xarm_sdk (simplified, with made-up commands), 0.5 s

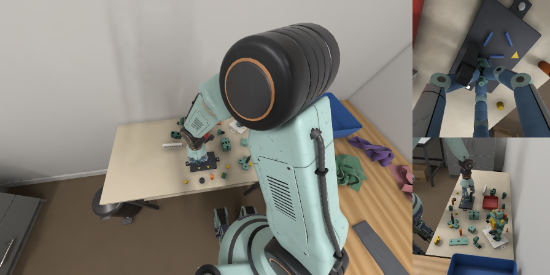R 326 231 49, 1 -1 -100, -100 -9 -1, 8, tips 0 -11 146, 11 6 146, -11 6 146. Base. Camera 43 206 705, 53 -3 -85, -6 -100 0
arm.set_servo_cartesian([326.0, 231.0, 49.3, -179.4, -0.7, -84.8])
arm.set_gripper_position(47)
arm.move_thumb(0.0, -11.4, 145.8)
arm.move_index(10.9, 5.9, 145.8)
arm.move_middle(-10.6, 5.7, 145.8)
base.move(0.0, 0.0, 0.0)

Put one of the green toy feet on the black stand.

arm.set_servo_cartesian([326.0, 231.0, 49.4, -179.4, -0.7, -84.8])
arm.set_gripper_position(105)
arm.move_thumb(0.0, -17.3, 146.0)
arm.move_index(15.8, 8.3, 146.2)
arm.move_middle(-15.3, 8.2, 146.1)
